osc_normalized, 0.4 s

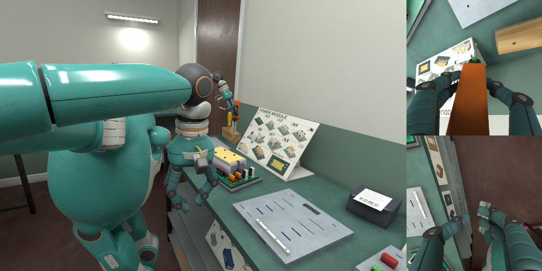R 270 -397 222, 0 1 -100, -97 -25 0, 14, tips 0 -16 145, 12 14 146, -12 15 146. L 558 457 238, 48 -13 -87, 19 98 -4, 35, tips 0 24 144, 12 -28 147, -12 -28 147. Base. Camera 261 -755 482, 8 95 -31, 100 -8 2

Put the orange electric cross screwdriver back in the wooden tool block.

[0.000, 0.000, 0.000, 0.000, 0.000, 0.000, 0.78, 0.000, 0.000, 0.000, 0.000, 0.000, 0.000, 0.000, 0.000, 0.000, 0.123, 0.592, -0.045, 0.001, -0.001, 0.321, 0.68, 0.000, 0.000, 0.000, 0.000, 0.000, 0.000, 0.000, 0.000, 0.000, 0.000, 0.000, 0.000]
